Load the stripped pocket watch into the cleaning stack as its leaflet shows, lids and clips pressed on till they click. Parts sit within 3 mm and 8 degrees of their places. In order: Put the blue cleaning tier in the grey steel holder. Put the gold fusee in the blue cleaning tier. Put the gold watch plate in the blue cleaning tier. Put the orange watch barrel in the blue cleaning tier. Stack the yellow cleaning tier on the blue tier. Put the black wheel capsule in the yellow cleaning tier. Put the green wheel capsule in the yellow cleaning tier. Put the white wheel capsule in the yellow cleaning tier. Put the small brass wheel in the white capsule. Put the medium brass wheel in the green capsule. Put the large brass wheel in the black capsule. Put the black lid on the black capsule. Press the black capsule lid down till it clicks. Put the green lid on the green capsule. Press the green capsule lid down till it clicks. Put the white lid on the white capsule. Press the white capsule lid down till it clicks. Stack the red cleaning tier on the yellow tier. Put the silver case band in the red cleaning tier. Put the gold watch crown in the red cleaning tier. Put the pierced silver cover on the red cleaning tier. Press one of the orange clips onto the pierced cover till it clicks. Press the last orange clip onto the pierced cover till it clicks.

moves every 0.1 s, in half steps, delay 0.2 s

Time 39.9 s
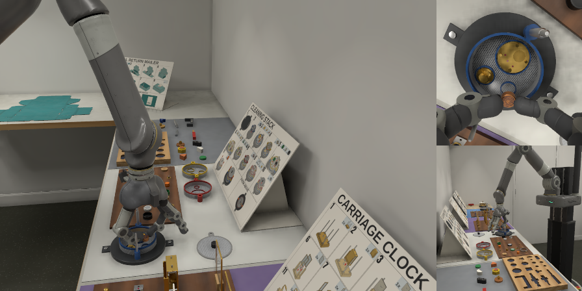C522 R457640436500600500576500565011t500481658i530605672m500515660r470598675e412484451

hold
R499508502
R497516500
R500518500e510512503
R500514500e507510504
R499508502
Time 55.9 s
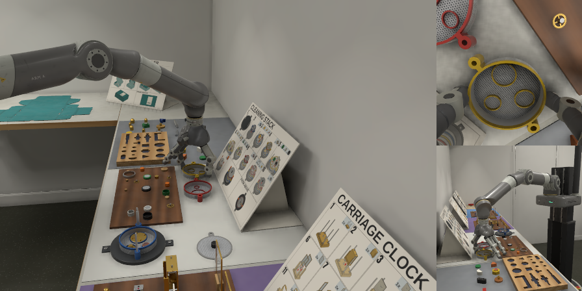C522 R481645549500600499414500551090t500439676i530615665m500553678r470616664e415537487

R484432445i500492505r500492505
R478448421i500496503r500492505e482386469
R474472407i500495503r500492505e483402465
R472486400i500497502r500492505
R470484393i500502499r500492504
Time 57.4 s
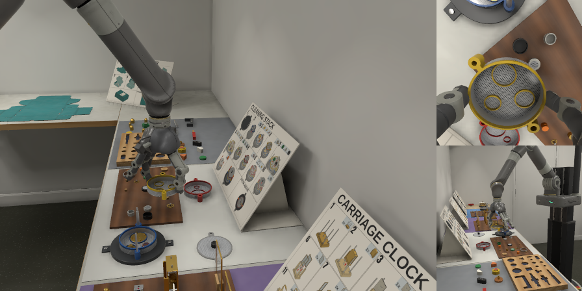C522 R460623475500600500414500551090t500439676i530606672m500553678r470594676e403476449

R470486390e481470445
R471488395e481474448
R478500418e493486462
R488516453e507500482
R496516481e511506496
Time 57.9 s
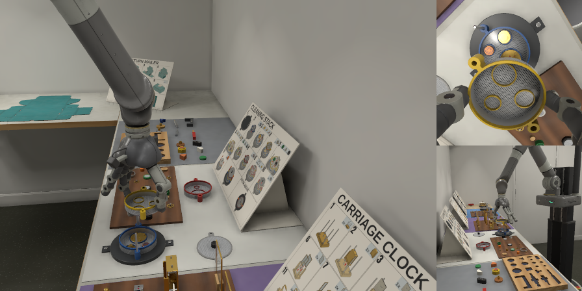C522 R452620445500600500414500551090t500439676i530606672m500553678r470594676e398468434

Re504504501
R498500499500500500500
hold
hold
R502506501
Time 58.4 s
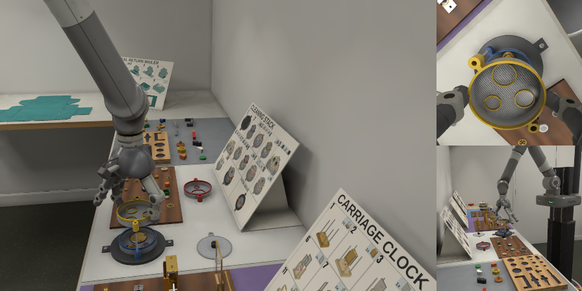C522 R450622441500600500414500551090t500439676i530606672m500553678r470594676e399469433

R499514502498498499500
R497520500
R499522502
R500520500
R500520500
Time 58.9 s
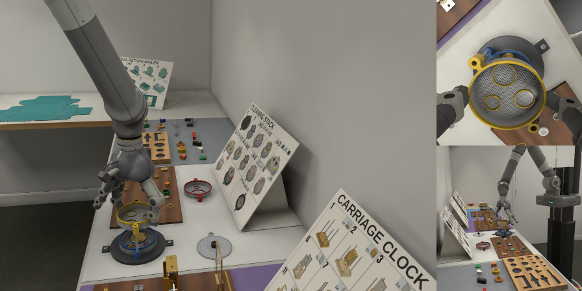C522 R450626441500600499414501550090t500439676i530606672m500553678r470594676e402471434

R500514500
hold
hold
hold
R500510500
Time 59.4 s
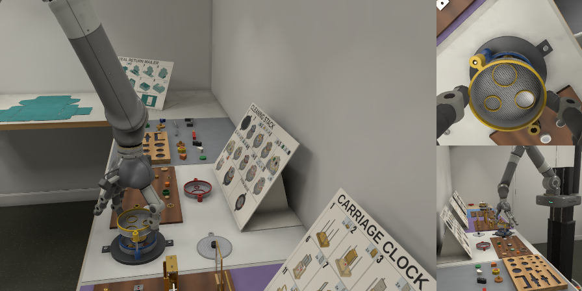C522 R450629441500600499414501550090t500440676i530606672m500553678r470594676e404473435

R500522500
R500528500
R500528500
R500524500
R500520500
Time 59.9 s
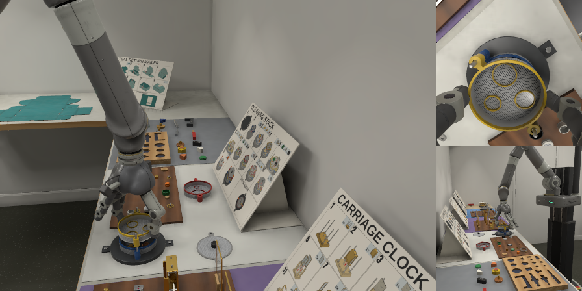C522 R450635441500600499414501550090t500440676i530606672m500553678r470594676e409476435

R500512500
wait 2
Rt500507500i500501499m500489499
Rt500502500i500501500m500496500
Rt500499500m500501500
Rt500498500m500502500
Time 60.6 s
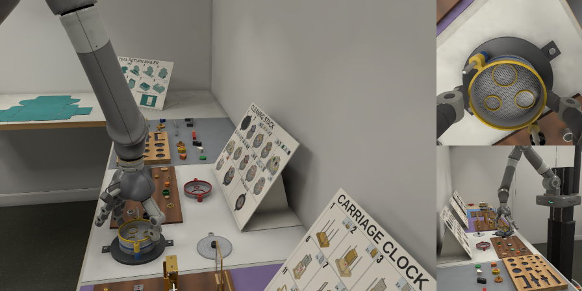C522 R450638441500600499414501550090t500440676i530605672m500553678r470594676e411478436

Rt500496500m500503500
Rt500495500m500504500
Rt500492500i500509494m500510500r500515492
Rt500496500i500513490m500508500r500520489
Rt500499500i500512491r500522487
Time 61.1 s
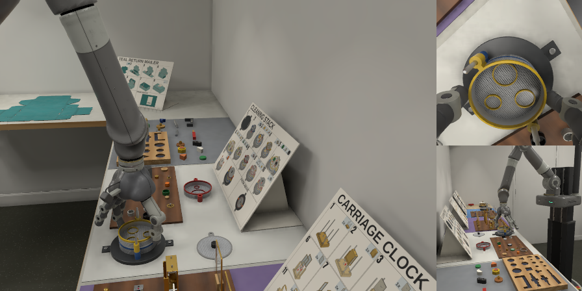C522 R450638441501600499414501550101t500434676i530608670m500559678r470596675e411478436

Ri500509492r500517488
R500498500i500510492r500512491
R500486500
R500472500i500507494r500504497
R500468500i500505496r500501499
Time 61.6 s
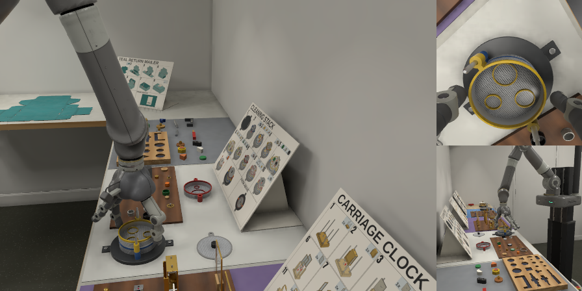C522 R450636441501600499414501550107t500433676i530620661m500564678r470623658e410477435

R500472500e479484503
R500484500r500501499
Rr500502498
hold
Rr500503497
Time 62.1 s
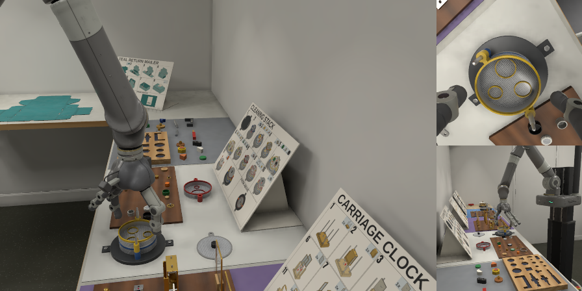C522 R450631441501600499414501550107t500433676i530625657m500564678r470623659e406473435

R500498500t500504500m500495500r500502498
R500490506t500512500m500487500
R500484513500504500500
R499488536500508500500t500510500m500488500
R501500558500512500500m500488494
R502510572499514502500t500504500m500488490
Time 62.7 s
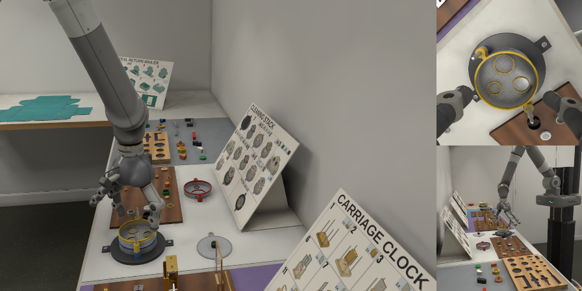C522 R450628445501600500415501553085t500443676i530625657m500552678r470622660e403472437

R502514578502516501500t500505500m500487484
R501516579502516501500t500510494m500488487
R502520575500516500500t500512490m500489492
R502530562501514498500t500512486m500490497
R501538543501510498500t500512486m500494499
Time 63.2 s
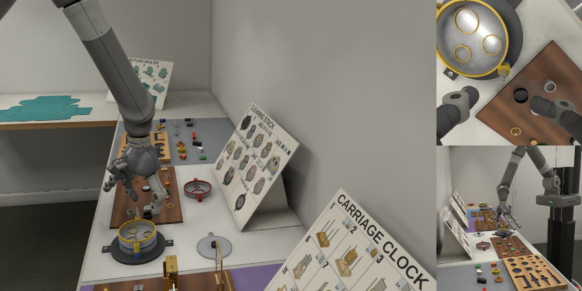C522 R451632466500600499424500566055t500454672i530625657m500532661r470621660e404478451

R499536520t500510490m500496500
R500526506t500507495
R500514500t500505499m500499500
Rt500505501
R498500499500502500500t500494504m500499499
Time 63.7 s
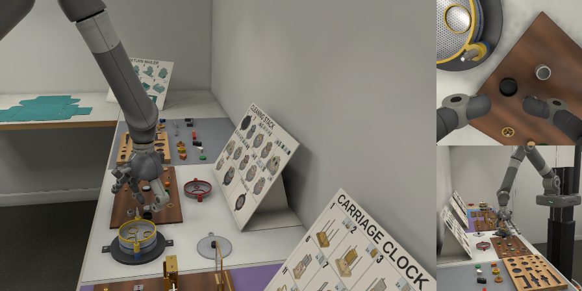C522 R451640472500600499428500569034t500468657i530625657m500525660r470621660e408484456

Rt500503501m500499500r500504496
hold
R501502498
R500516500t500503499r500503497
R500530500m500501500e515520510
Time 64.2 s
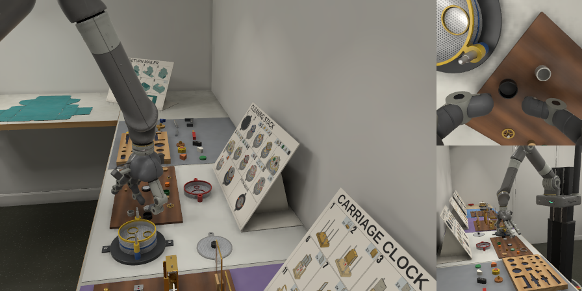C522 R451640472500600499428500570030t500471659i530625657m500525660r470622660e408484456

R500532500e515522510
R500524500e513516506
R500512500r500503497e507508504
Re502502501
hold
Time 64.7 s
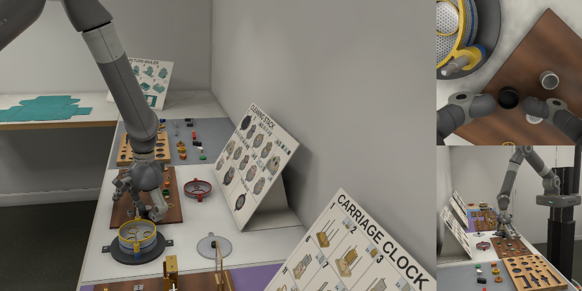C522 R451647472500600499428500570030t500472658i530625657m500525660r470621661e412488459

Rr500503497
Rt500504500m500496500r500505495
Rt500505500m500495500
Rm500495500
Rt500504500m500495500
Rt500503500m500495500
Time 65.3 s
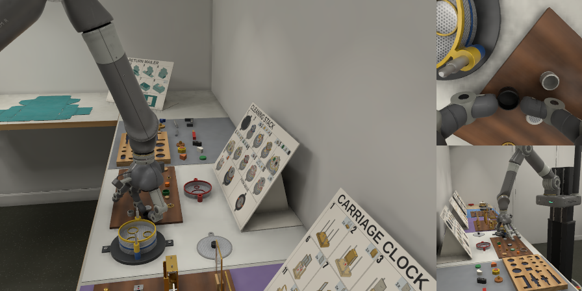C522 R451647472500600499428500570022t500476658i530625657m500521660r470619662e411488459

Rt500499499i500499501m500498499r500505495
Rt500501498i500496504m500496498r500503497
Rt500502497i500493506m500495496r500498501
R500496500i500493506m500496498r500495504
R500478500t500504498i500492506m500494498r500494504
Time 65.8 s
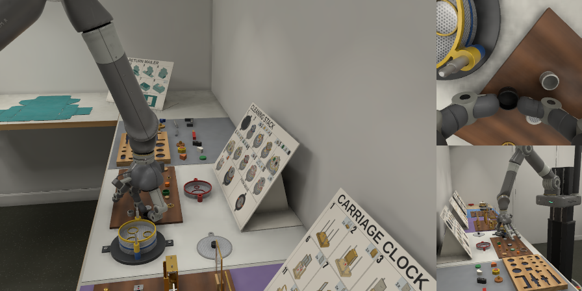C522 R451647472500600499428500570020t500476658i530622659m500519660r470617664e411488458

R498454499500498500500i500492506r500496503
R498424493500490500500i500492506r500498501
R498404480500480500500i500492505
R497416445500472500500i500492505r500501499e458442441
R495444407499466502500i500492505e474454431
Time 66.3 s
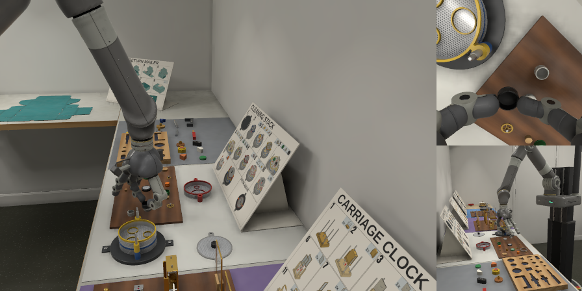C522 R451631470501600500423501563020t500476658i530610668m500519660r470606672e403477452

R495472385500464503500i500492505e492468425
R493492381500464503500e502480426
R492520391499466502500
R495542410497468500500
R497554448498480499500
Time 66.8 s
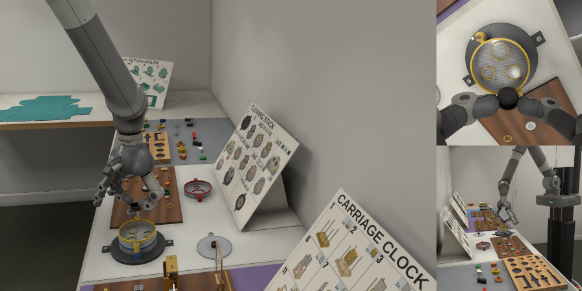C522 R449625442500600500406500534020t500476658i530600675m500519660r470604673e401470433

R499550483500494500500e543528484
R498528499e526518491
R500508503
hold
R500500500
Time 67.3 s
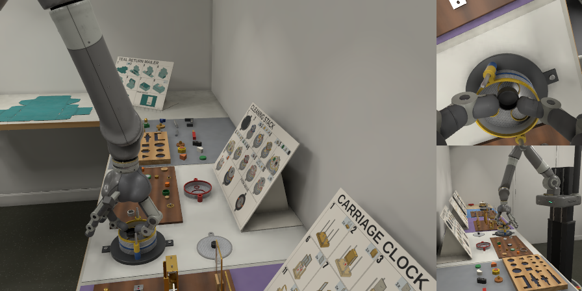C522 R448635435500600500403500526020t500476658i530600675m500519660r470604673e410475428

hold
R498508499
R497516500
R500518500e514512493
R500514500e512510492
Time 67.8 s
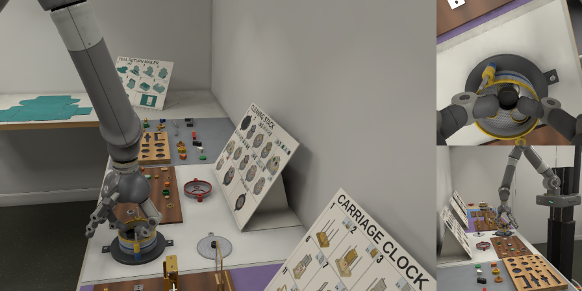C522 R448637435500600500403500526020t500476658i530600675m500519660r470604673e411476428

hold
hold
hold
R500500500t500502499m500497498r500502499
Rt500499500m500499500r500501500
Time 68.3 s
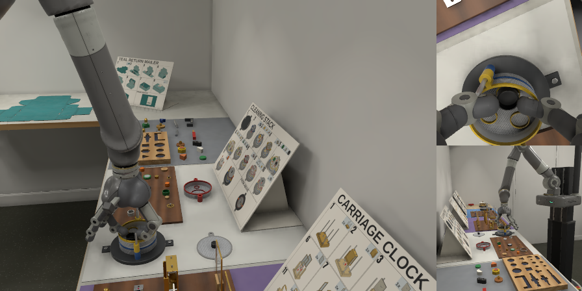C522 R448639435500600500403500526020t500476658i530600675m500519660r470604673e413478427

Rt500498500m500502500
Rt500497500m500503500
Rt500498500i500503498m500504500r500503498
Rt500499500r500501499
Rm500503500
Rr500501499
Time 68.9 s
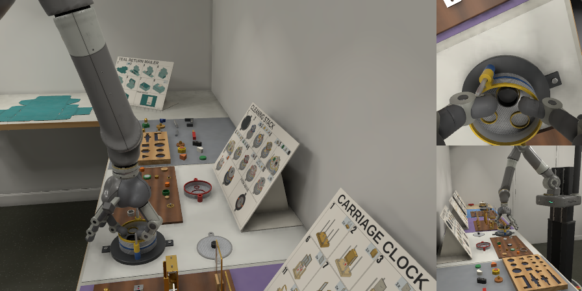C522 R448639435500600500403500526024t500474658i530601674m500521660r470605672e413478427

R500496500r500502499
R500486500m500502501
R500484500t500501500i500507496m500500501r500507496
Ri500514491r500511492
Ri500515490m500499500r500511492
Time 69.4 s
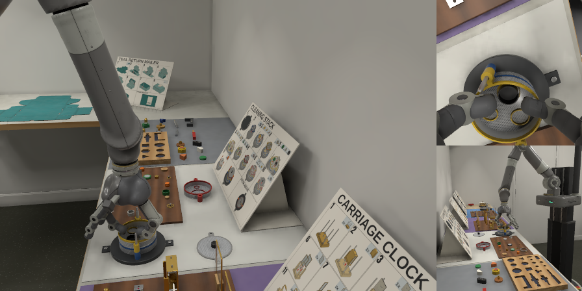C522 R448636435500600500403500526027t500474658i530604672m500524660r470608670e411476427

R500500500i500513491r500510492
Ri500510492r500508493
R500488500e493492486
R500466500i500504496r500505496e477478478
R503452518500514500500e465472494
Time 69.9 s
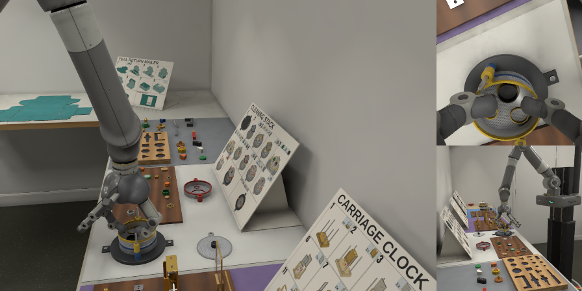C522 R448635435500600500403500526026t500474658i530622659m500523661r470620661e410475425

R507452553500536500500i500502498r500505496
R514470585500550500500i500504496r500502498
R517498604500554500500
R518516609499556502500r500501499
R518520609500556500500i500503497
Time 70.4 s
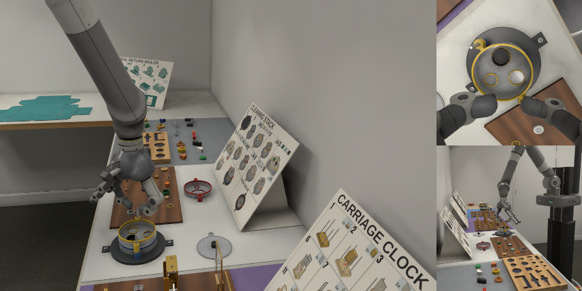C522 R451627451500600500418500557026t500474658i530622660m500523661r470623659e404472434

R516518611500556500500r500503497
R518518609500556500500
R518520609501556498500
R518520609501556498500i500503497r500503497
R516520608501556498500
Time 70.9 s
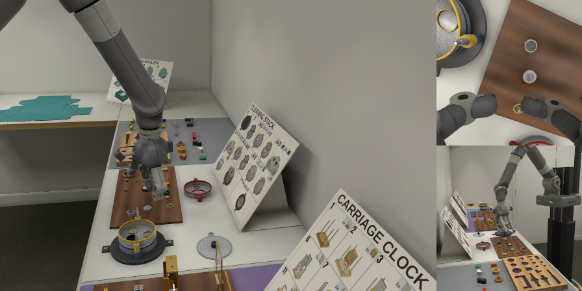C522 R456632482499600499460500592026t500474658i530621660m500523661r470622659e405482457

R516522605501554498500e485550579
R513524584501544498500i500503497
R509528552501528498500
R503524521501514498500
R502512504i500503497
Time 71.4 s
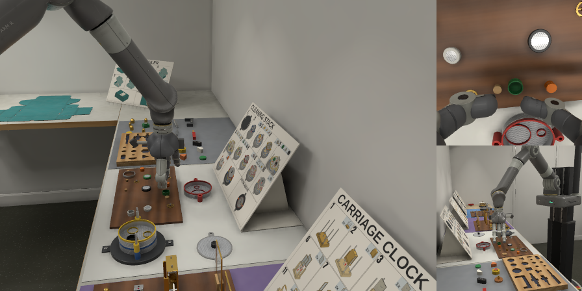C522 R460639507500600499504501600026t500474658i530619662m500523661r470622659e403495476

hold
Ri500506495
Ri500507494
hold
R500502500
